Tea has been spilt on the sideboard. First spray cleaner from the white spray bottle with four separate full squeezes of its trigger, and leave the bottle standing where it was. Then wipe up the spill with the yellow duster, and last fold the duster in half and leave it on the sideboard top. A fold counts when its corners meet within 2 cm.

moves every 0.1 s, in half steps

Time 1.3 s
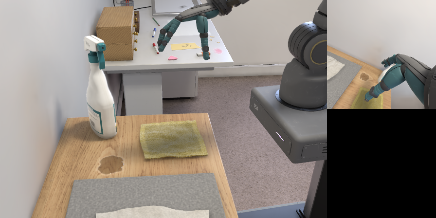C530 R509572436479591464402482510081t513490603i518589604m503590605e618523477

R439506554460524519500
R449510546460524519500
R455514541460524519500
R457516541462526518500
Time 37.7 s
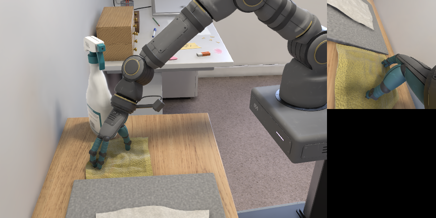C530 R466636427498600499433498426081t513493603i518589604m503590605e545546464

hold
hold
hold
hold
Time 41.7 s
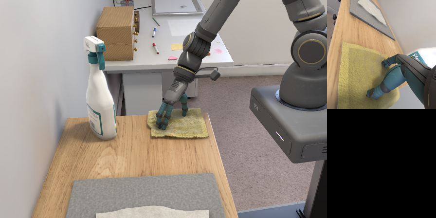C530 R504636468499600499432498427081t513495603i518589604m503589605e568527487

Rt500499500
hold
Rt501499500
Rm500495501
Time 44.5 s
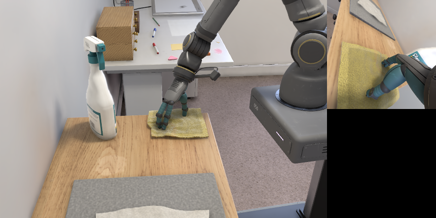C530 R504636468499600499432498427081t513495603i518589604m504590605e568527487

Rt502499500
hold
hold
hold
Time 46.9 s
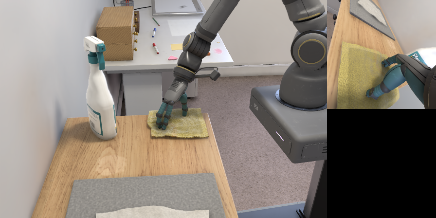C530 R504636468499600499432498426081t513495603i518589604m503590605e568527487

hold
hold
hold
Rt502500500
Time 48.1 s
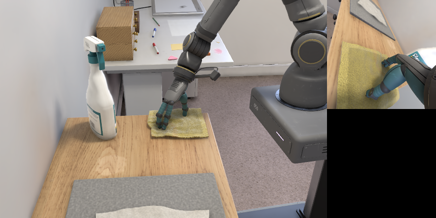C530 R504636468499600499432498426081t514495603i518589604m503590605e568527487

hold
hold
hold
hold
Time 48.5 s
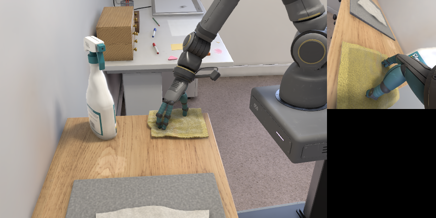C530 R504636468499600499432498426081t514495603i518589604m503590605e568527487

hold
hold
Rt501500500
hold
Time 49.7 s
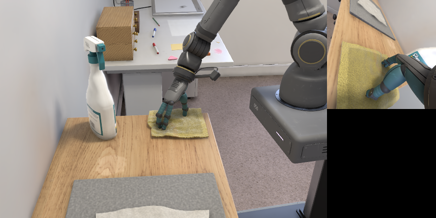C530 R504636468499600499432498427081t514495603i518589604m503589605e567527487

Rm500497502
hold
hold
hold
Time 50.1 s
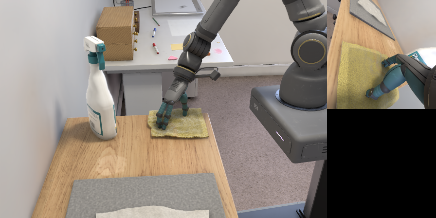C530 R504636468498600499432498427081t514495603i518589604m504589606e568527487

Rm499497501
hold
hold
hold
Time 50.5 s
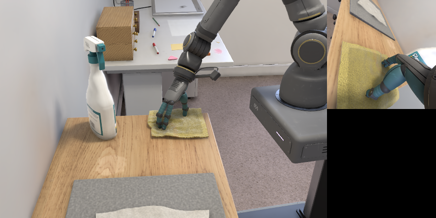C530 R504636468498600499432498427081t514495603i518589604m503589606e568527488

hold
hold
Rm499497500
Rt500499500
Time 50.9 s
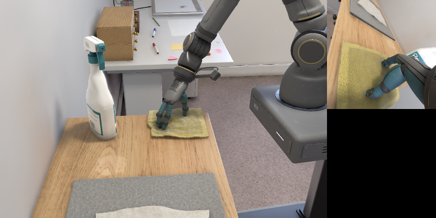C530 R504636468498600499432498427081t514495603i518589604m503589605e568527487

hold
Rm500498501
R501508502
hold
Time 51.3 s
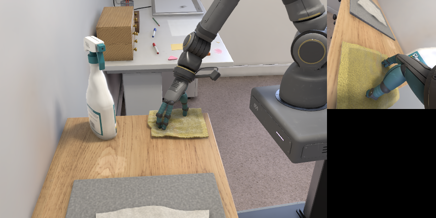C530 R504636468499600499432498427081t514495603i518589604m503589605e568527487

hold
hold
hold
hold
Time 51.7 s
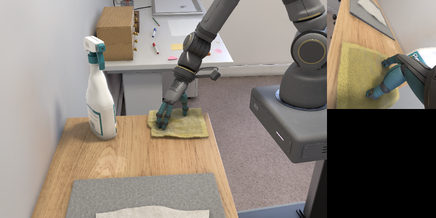C530 R504636468498600499432498427081t514495603i518589604m503589605e568527487

hold
hold
hold
hold
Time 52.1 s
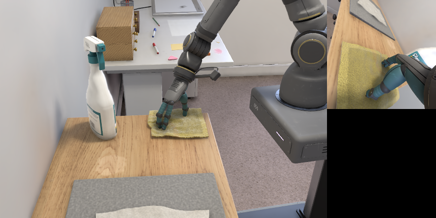C530 R504636468498600499432498427081t514495603i518589604m503589605e568527487

Rt501500500m499499501
hold
hold
hold
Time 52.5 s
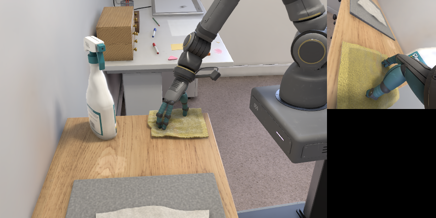C530 R505636468498600499432498427081t514495603i518589604m503589606e568527487

hold
Rm500499500
hold
hold
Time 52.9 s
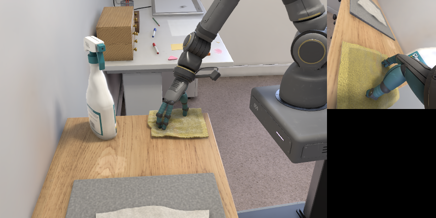C530 R504636468499600499432498427081t514495603i518589604m504590605e568527487

hold
hold
hold
hold
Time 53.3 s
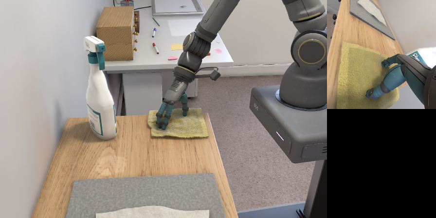C530 R504636468499600499432498427081t514495603i518589604m504590605e568527487

hold
Rm499499501
hold
hold
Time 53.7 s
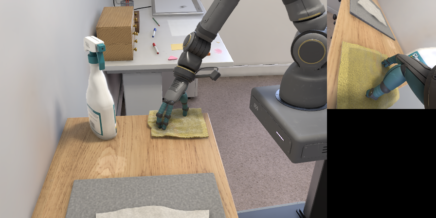C530 R505636468498600499432498427081t514495603i518589604m503590605e568527487

hold
hold
hold
hold
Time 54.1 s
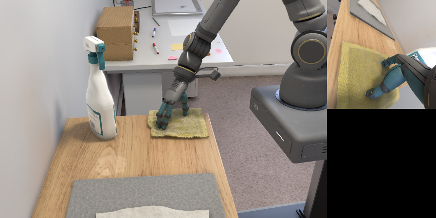C530 R505636468498600499432498427081t514495603i518589604m503590605e568527487

hold
hold
hold
R501498502498498501500
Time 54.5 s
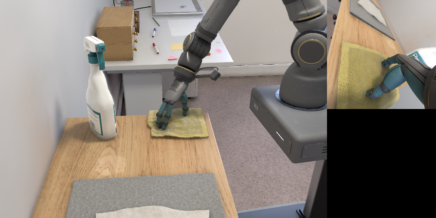C530 R505636468498600499432498427081t514495603i518589604m503590605e568527487

R501486502494494502500
R500470506489488504500
R500458513484482508500t500499500
R503458520476474511500t499497501m501501499
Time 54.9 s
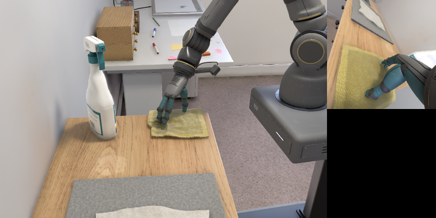C530 R505631469496600493437492423081t514494603i518589604m503589606e569527488

R502468525473468514500t499496501
R502478529469466515500t499497500
R502482529469466515500t499498500
R503486531467466516500
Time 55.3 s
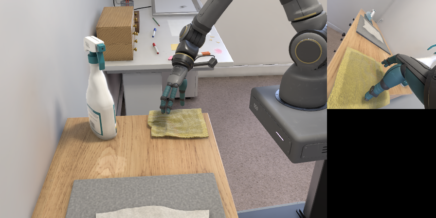C530 R505627473491596475454474415081t513490603i518589604m504590605e567529493

R503488531468464518500
R501490532468464518500
R501492532469464515500
R499496534469466513500
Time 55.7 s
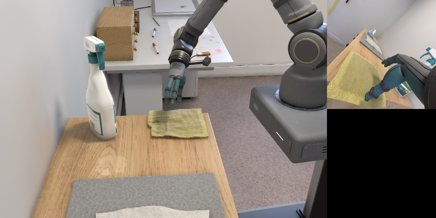C530 R505626477489591459472458414081t513490603i518589604m504590605e562535501

R501502538467466510500
R500508540466466506500
R500514540465466504500
R500516536467468503500
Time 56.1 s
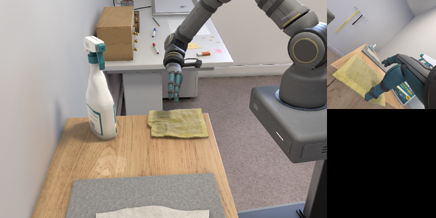C530 R505626483495580440492439421081t513490603i518589604m504590605e556546510

R501516532471472502500
R500514523477478502500
R500510517485484501500
hold
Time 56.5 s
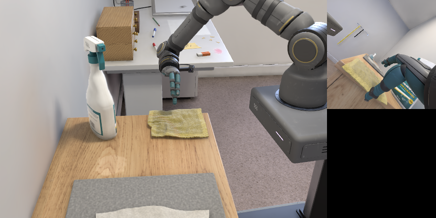C530 R506628486502571430502430429081t513490603i518589604m504590605e551557515

hold
hold
hold
hold
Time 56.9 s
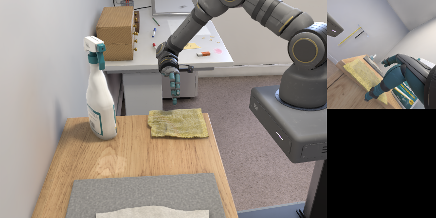C530 R506628487503571430503430429081t513490603i518589604m504590605e550558515

hold
R499500498
hold
hold
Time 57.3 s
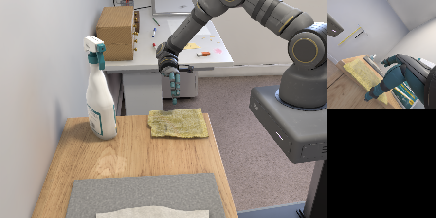C530 R506628487503571430503430429081t513490603i518589604m504590605e550558515

R501508496t500510501i500495501m500494500
R501518491t500515501i500489501m500488500
R501534485500498500500i500488501m500487501
R501544480t500505500i500494500m500494500
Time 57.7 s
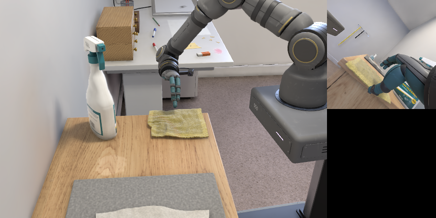C530 R506631485503571430503430429062t513503604i518578606m504578605e550559515

R501544474t500503500i500496500m500495500
R502536470t500504500i500499500m500499500
R501522468t500511500i500495500m500497500
R500510470t500501500i500499500m500499500
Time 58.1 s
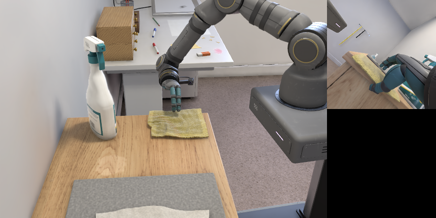C530 R506637480504571430503430429052t513510604i518574606m504575605e548563515

R499502479t500497500i500499500m500498500
hold
hold
hold
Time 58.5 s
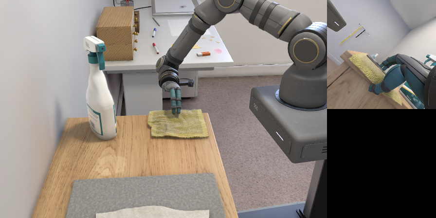C530 R506637479504571430503430429056t513505604i518574606m504574605e548562514

hold
R501500502t500505500i500496500m500495500
R499500504
R501500508t500505500i500496500m500495500
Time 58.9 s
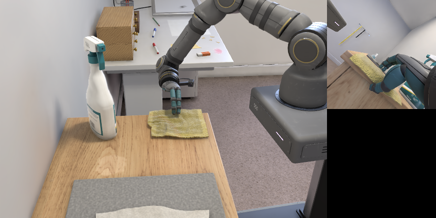C530 R506637479504571430503430429049t513509604i518571606m504570605e548562514

R499500509t500505500i500496500m500495500
R499498509t500504500i500495500m500495500
R499498509t500504500m500495500
R499498509t500504500i500495500m500495500
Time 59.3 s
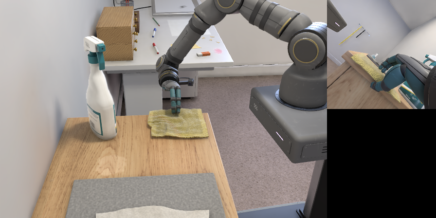C530 R506637480504571430503430429040t513513604i518566606m504565605e548563515

R499500509t500504500i500495500m500495500
R499500509t500504500i500494500m500495500
R499500509t500504500i500494500m500495500
R501498508t499504500i500494500m500495500
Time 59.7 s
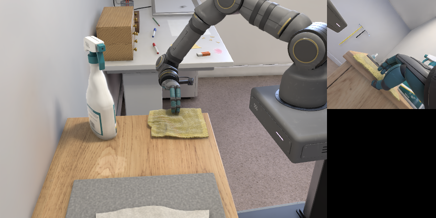C530 R506637482504571430503430429028t513518605i518559606m504558605e548563515

R500498506t499504500i500494500m500495500
R500498506t500504500i500494500m500495500
Rt500505500i500494500m500495500
R499500504t500505500i500494500m500494500
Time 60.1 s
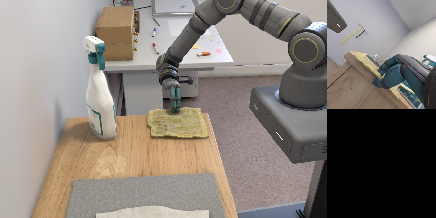C530 R506637483504571430503430429018t513522605i518553606m504553606e548563515

R499500504t500505500i500494500m500494500
Rt500505500i500493500m500494500
Rt500505500i500493500m500494500
Rt500505500i500493499m500494500
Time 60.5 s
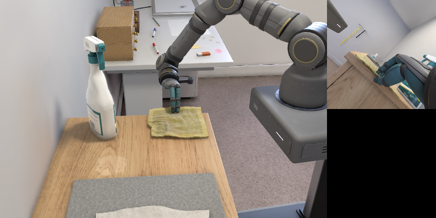C530 R506637483504571430503430429004t513528605i518545606m504545606e548563516

Rt500505500i500493498m500494499
Rt500506500i500494498m500493499
Rt500506499m500495498
Rt500508499i500499499m500497498
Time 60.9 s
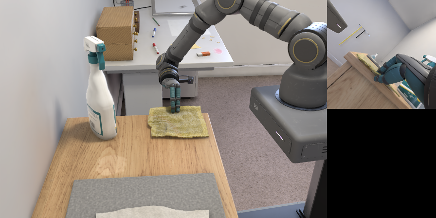C530 R506637483504571430503430429000t513531605i518542606m504544607e548563516

Rt501510497i499494498m500494497
Rt503524489i498484493m500489494
Rt505535479i496475486m501484491
R497502499500500500500t506538475i496472483m503483490
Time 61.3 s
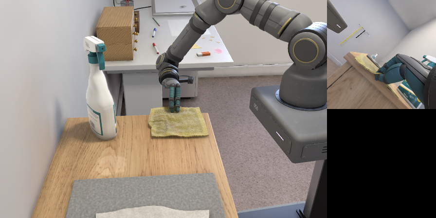C530 R506636483503571430504430429000t513534605i518543606m502540605e548563516

Ri497472483
hold
hold
hold
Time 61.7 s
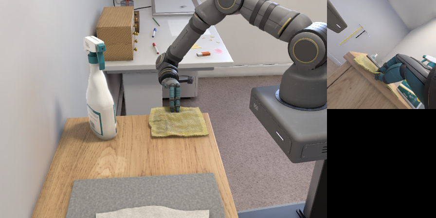C530 R506636483503571429504429429000t513534605i518543606m503540605e548563516

hold
hold
hold
hold
